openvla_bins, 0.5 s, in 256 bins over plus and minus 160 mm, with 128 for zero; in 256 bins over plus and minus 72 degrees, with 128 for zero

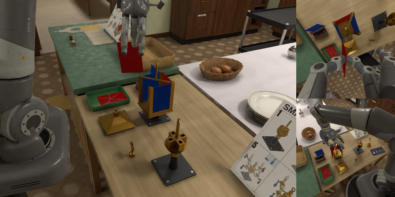R -50 -217 930, -4 86 51, -4 51 -86, 0, tips 0 -11 175, 30 96 176, 0 8 177, -30 95 177. Camera 1456, 2 -83 -56

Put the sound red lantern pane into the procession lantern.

133 148 81 119 191 167 0 128 128 128 128 128 128 128 128 128 128 128 128
